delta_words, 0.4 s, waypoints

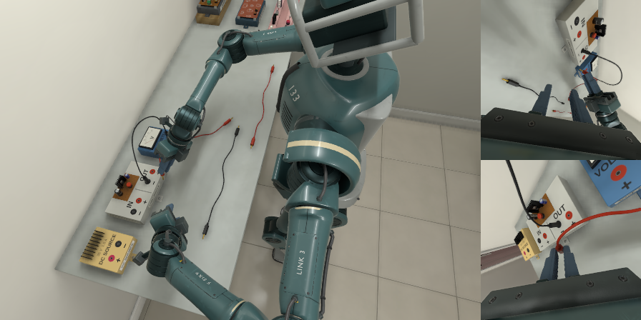R -290 795 441, -51 79 -34, 46 58 67, 12. L -230 760 275, -16 68 71, -33 -72 61, 35. Base. Camera 909, -5 86 51, 100 5 0

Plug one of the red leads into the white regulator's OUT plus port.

R left 28 down 4 away 21 tipaway 20 ccw 15 tipleft 9 close 12 L right 0 B500500500
